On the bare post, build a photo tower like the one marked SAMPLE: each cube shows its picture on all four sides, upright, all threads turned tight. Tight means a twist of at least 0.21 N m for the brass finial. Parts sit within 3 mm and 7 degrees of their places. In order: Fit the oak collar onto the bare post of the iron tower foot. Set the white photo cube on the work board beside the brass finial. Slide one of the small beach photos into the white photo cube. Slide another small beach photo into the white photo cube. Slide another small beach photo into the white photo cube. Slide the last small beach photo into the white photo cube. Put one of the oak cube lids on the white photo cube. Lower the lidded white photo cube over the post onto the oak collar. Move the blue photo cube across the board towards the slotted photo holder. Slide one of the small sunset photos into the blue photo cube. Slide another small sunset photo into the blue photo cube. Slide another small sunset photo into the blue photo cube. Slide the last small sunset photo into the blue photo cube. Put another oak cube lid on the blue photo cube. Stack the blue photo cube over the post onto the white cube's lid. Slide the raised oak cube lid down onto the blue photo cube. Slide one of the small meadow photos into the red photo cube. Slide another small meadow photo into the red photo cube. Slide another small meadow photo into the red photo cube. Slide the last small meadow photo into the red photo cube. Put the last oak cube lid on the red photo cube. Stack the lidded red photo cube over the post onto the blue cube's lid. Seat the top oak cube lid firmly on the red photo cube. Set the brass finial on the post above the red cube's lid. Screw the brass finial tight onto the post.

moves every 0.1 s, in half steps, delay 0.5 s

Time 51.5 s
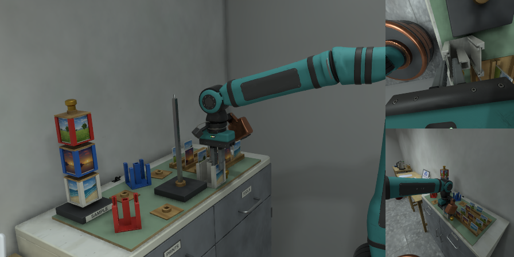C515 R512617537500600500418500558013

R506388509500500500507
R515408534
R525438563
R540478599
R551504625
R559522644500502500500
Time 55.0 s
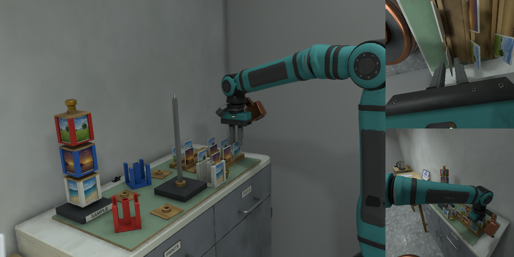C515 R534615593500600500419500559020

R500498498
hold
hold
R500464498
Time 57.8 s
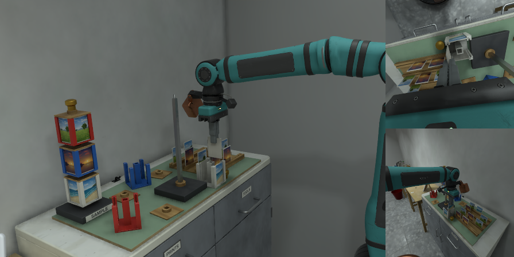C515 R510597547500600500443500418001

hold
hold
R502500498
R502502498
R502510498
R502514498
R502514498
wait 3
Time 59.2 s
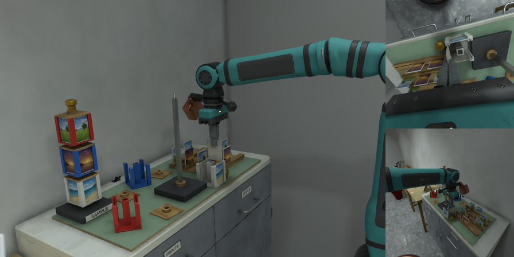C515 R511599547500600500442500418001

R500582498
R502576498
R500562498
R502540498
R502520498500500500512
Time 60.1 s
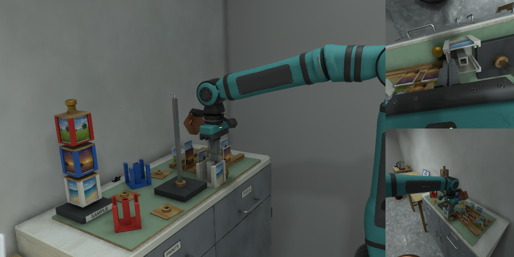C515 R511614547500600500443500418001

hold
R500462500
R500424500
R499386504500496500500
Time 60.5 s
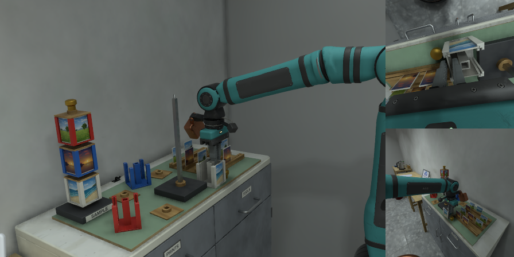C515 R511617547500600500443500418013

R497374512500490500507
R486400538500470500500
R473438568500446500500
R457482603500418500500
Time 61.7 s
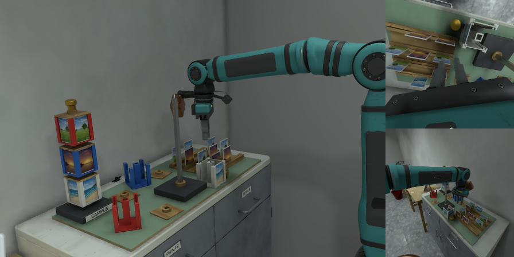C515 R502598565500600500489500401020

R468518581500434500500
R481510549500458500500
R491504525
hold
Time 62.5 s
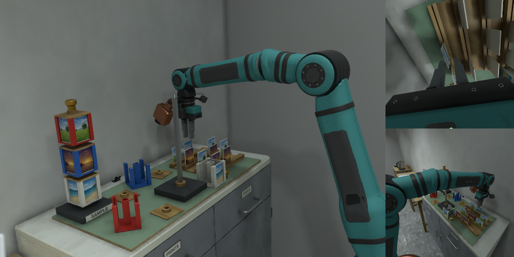C515 R487608603500600499579500438020

R498534498
R498546498
R498544498
R501528496
R503514497
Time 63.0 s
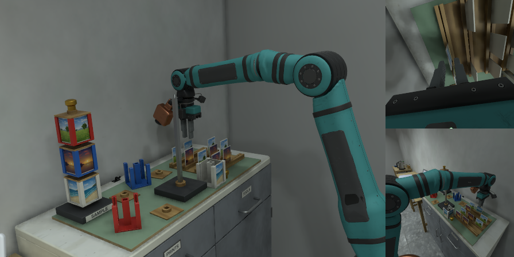C515 R486608605500600500581500441020

hold
R502498498502500500480
hold
hold
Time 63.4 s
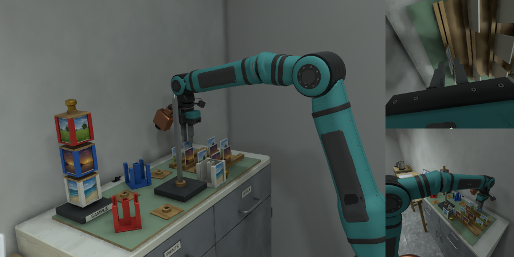C515 R486614605500600500581500441020

hold
hold
hold
R500464498
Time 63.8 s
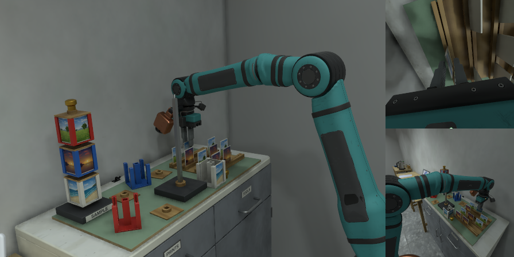C515 R486616604500600500581500441008

R501430494500502500500
R504388482500512500500
R508368463500526502500
R513384431500550502500
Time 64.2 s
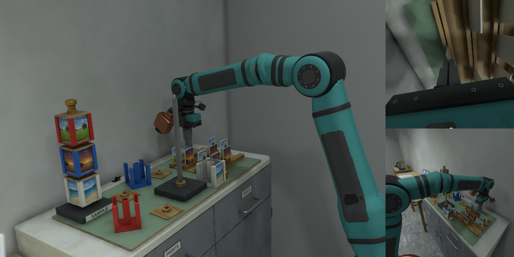C515 R486616604500600500581500441001

R517416399500574500500
R524450370500594500500
R529474353500606500500
R534486344500608500500
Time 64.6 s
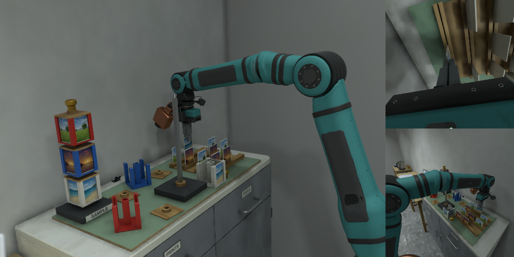C515 R486609604500600500580500440001

R537492338500608500500
R537496336500604500500
R540496335500602500500
R543498337500596500500
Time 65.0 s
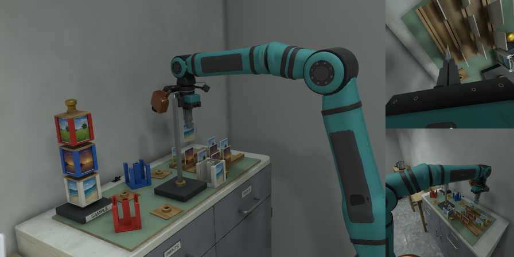C515 R488595592500600500558500418001

R542500343500590500500
R538502361500576502500
R533504384500562502500
R523514421500542502500
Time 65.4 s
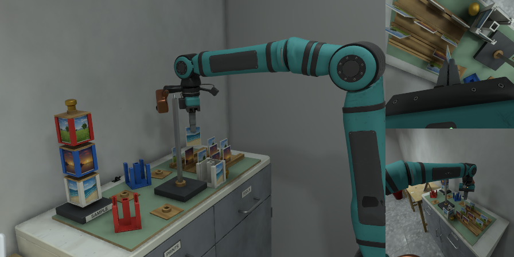C515 R493593569500600500506500400001

R514524452498524500500
R507522479498512500500
hold
R503504497
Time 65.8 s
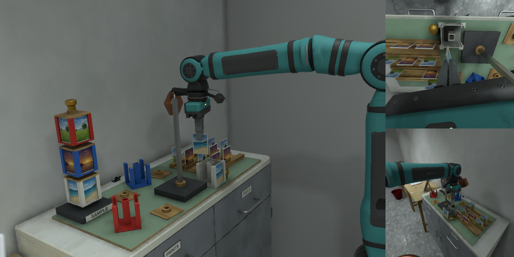C515 R499593545500600501459501409001

hold
hold
hold
R502500498
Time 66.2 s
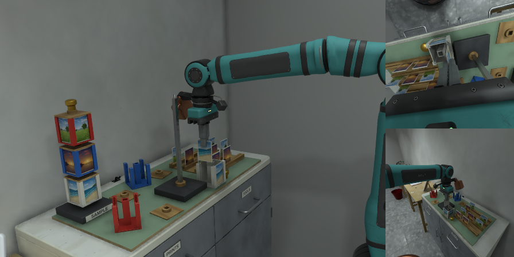C515 R502596535500600500443500418001

R502502498
R502510498
R502514498
R502514498
hold
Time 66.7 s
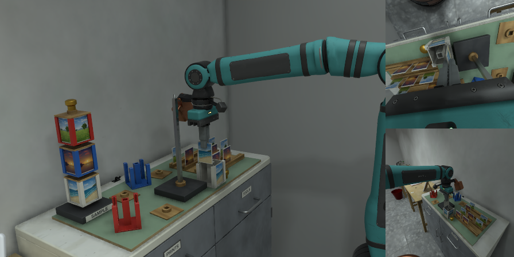C515 R502597535500600500442500418001

hold
hold
hold
R502522500
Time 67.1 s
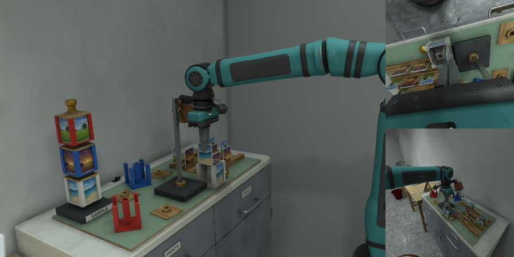C515 R502599535500600500442500418001

R502548500
R502572498
R500584498
R500576498
R500562498
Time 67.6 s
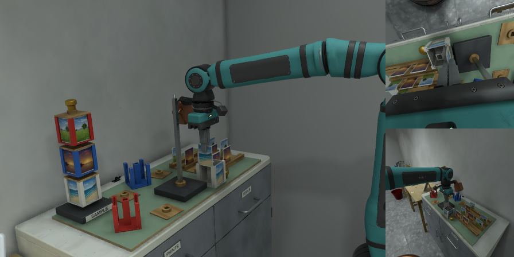C515 R502600535500600500442500418001

R502540498
R502520498500500500512
hold
hold
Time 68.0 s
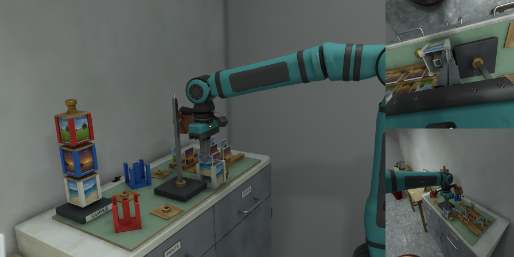C515 R502610535500600500442500418001

hold
hold
hold
R502466500
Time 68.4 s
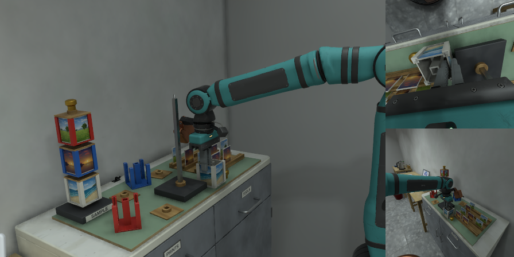C515 R502616535500600500442500418013

R502436500
R500404500
R495394503500500500529
R479414514500504500500
R459448530500508500500
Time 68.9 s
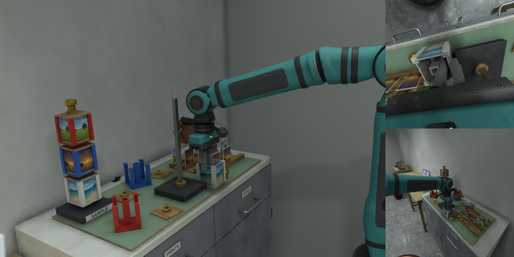C515 R502617535500600500442500418013

R432496551500512500500
R408532568500516500500
R391558581500520500500
R383570587500522500500
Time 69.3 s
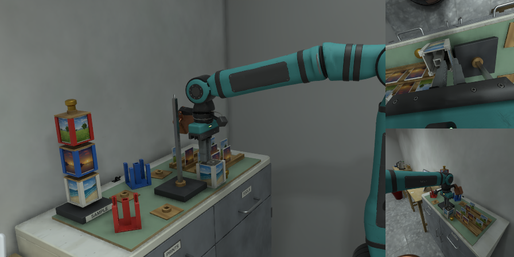C515 R502606535500600500442500418019

R380574591502522500500
R380574591502522500500
R388570584502520500500
R398564574500518502500
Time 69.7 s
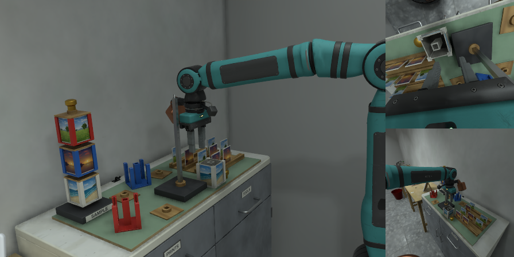C515 R494601541500600500438500421042

R420550559500514502500
R439536544502510502500
R464520527
R481510514502504500500
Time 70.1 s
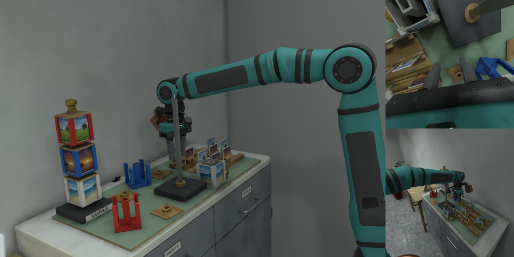C515 R476612554500600500430500429042

hold
hold
hold
hold
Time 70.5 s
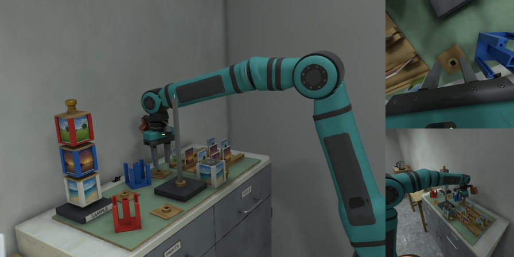C515 R462621565500600499424500435042

R503514497
R503528497
R503538497
R501536496
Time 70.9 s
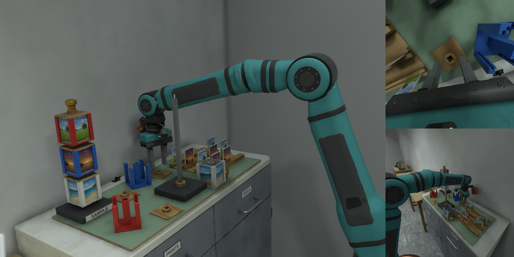C515 R459623567500600500423500436042

R501526496
hold
hold
R502500498500500500460
R502498498500500500460
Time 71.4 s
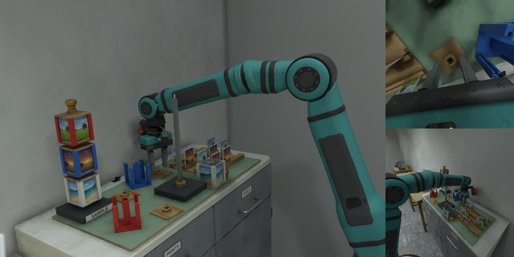C515 R459626567500600500423500436042

R502498498500500500463
hold
hold
hold
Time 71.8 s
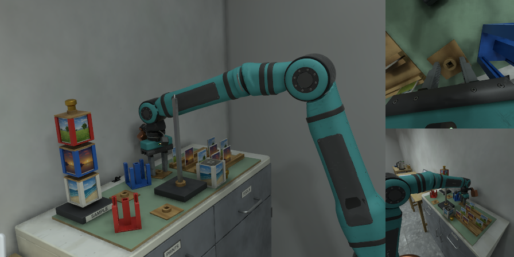C515 R459630566500600500423500436042

R503462497
R512428492
R540400478500504500500
R574392459500508500500
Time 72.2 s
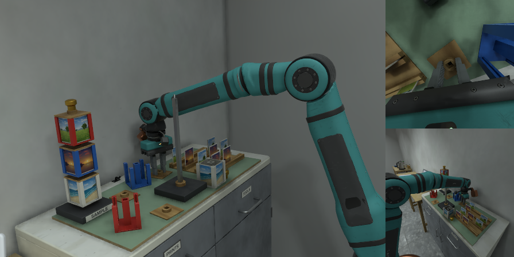C515 R459630566500600500423500436026

R609400440500512500500
R634412427500514500500
R649428417500514500500
R655442415500512500500
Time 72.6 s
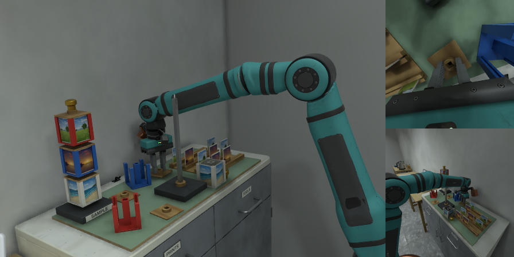C515 R459627566500600500423500436026

R651460416500510500500
R642476422500508500500
R618494437
R590504452500504498500
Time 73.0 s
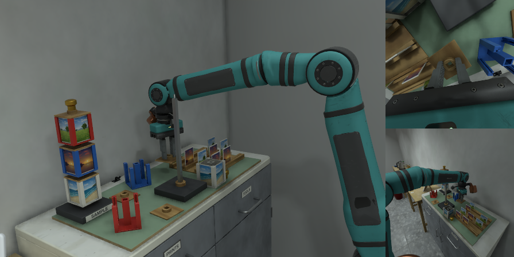C515 R472612559500600500420500440026

R555508471
hold
hold
R505498497
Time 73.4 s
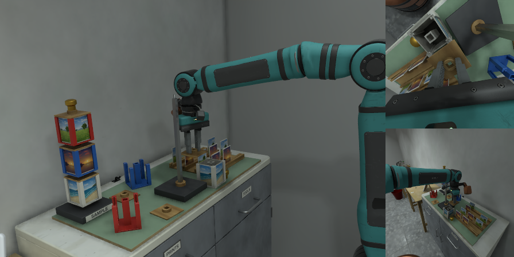C515 R495604547499600500417500445026

hold
hold
R502498498
hold
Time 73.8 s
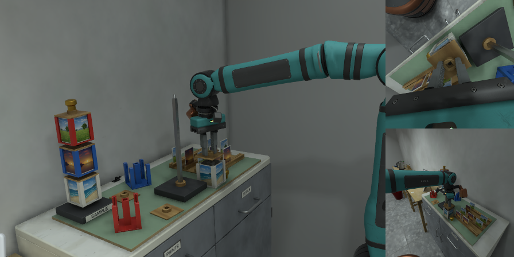C515 R506605541500600501416500446026

R502504498
R502514498
R502524498
R502528498
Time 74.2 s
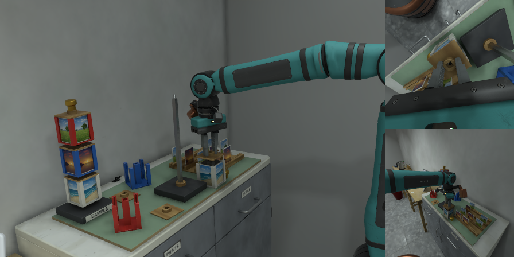C515 R506605541500600500416500446026

R502524498
hold
R502506498498500500516
hold
hold
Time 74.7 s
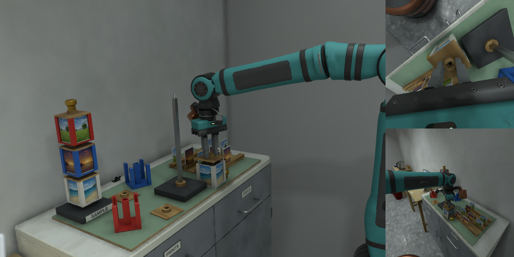C515 R506608541500600500416500446026

hold
hold
hold
R500466500
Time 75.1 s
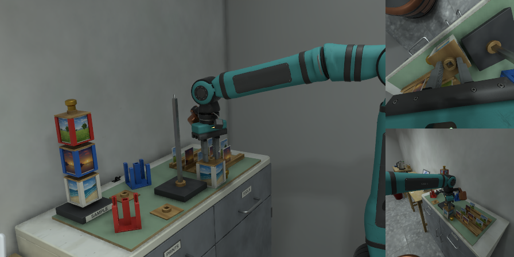C515 R506610541500600500416500446041

R502436498500504500500
R503412497493518496500
R505408495485536493540
R505424495472558490540
R505444495462576488540
R507468497453590490519
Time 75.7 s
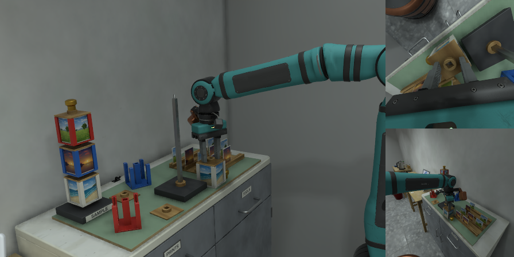C515 R506610541501600499416500446042

R508488502450596493500
R510510508449598499500
R511532515450596506500
R512550521453588510500
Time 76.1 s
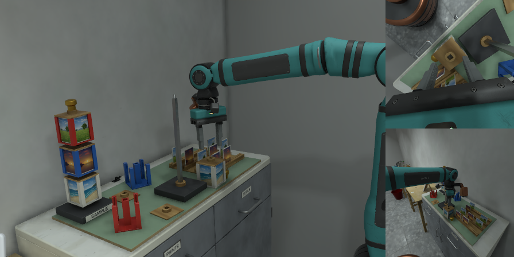C515 R507597541502600494409500459067

R511562523460578514500
R511560523470562514500
R510552519479546512500
R508534512
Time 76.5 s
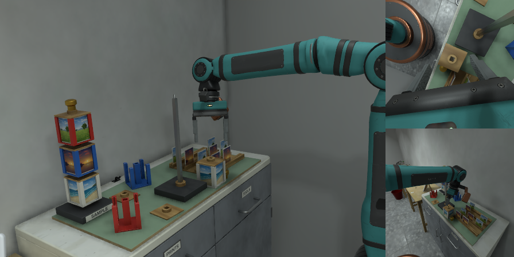C515 R508594541497595469400499506086

hold
R502504502
R502500500500502500500
R502498498
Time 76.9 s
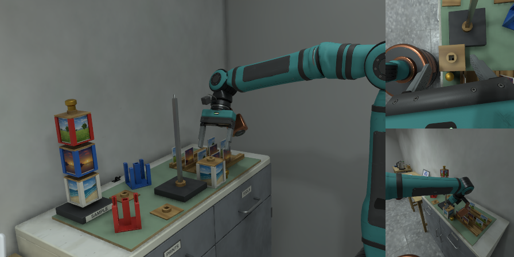C515 R509603544475585454412500547086

hold
R500502498
R500520498
R500542498
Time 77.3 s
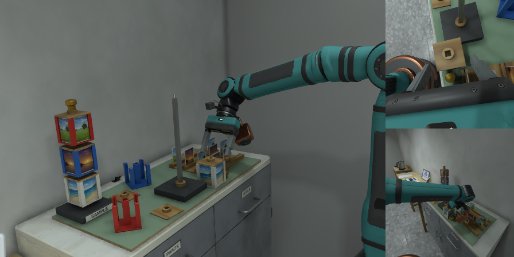C515 R510607546467582453418500557086

R500556498
R502556498
R502540498
hold
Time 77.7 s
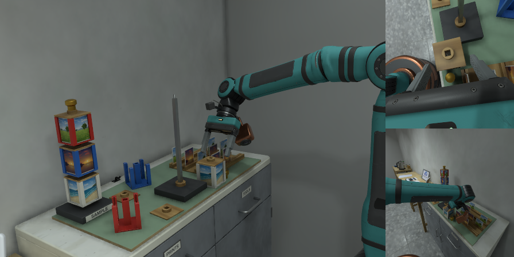C515 R510607546467582453418500558086

hold
R502500498500500500460
R500498498500500500460
R500498498500500500460
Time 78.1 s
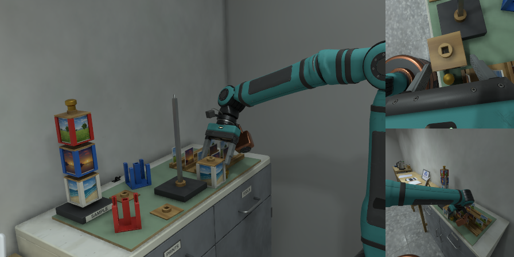C515 R510615546467582453418500558086

R500498498500500500490
R500498498500500500490
R502498498500500500490
hold
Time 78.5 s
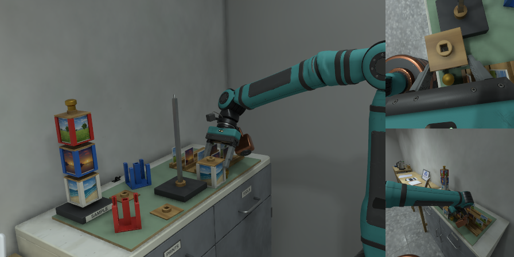C515 R510617546467582453418500558070

hold
hold
hold
R500466498
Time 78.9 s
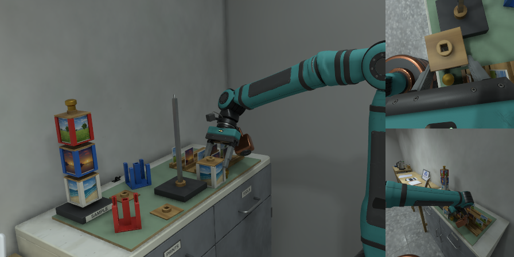C515 R510617546467582453418500558071

R500430498
R500384498
R502352498
R503332497
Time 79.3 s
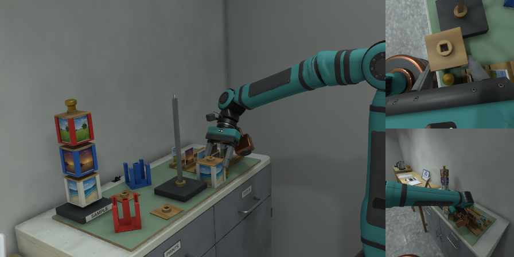C515 R510617546467582453418500558071

R503322497
R501320496
R500320498
R500320498
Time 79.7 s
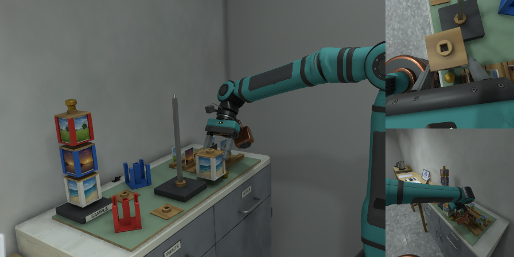C515 R510607546467582453418500558071

R501320496
R499320494
R492322490
R479330483500498502500
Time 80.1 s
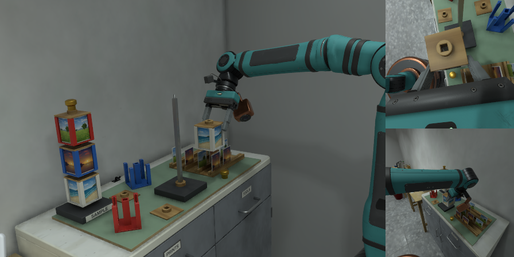C515 R510582546467582454418500558071

R463344474
R439384458500496502500
R418428446498496502500
R401472436498496502500
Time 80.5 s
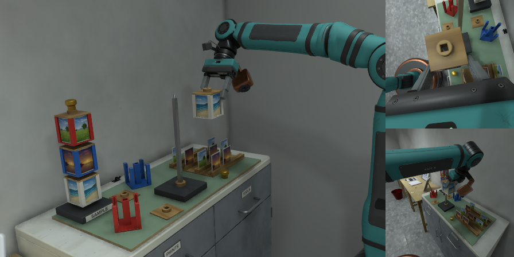C515 R510555546467582454418500558071

R393500434
R405514445500502502500
R425516459500506502500
R452512475
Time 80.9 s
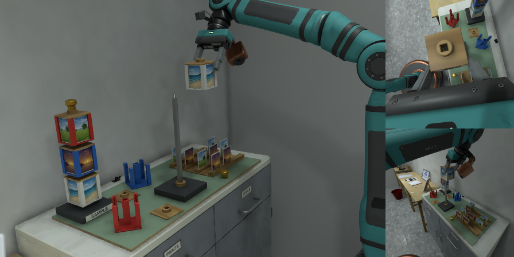C515 R504533542468582454418500557071

hold
R491502494
hold
hold
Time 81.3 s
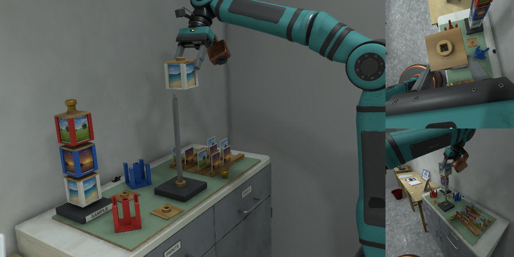C515 R489532534468582453417500556071

hold
R502510498500502500500
R504524499
R504534499
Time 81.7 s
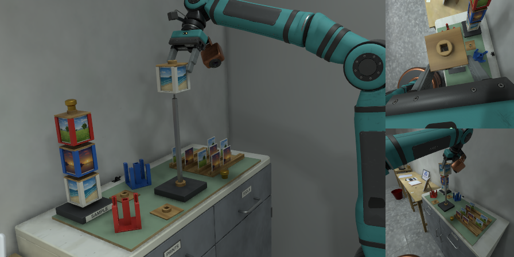C515 R484534531467582453418500558071

R504536499
R502540498
R502548498
R502566498
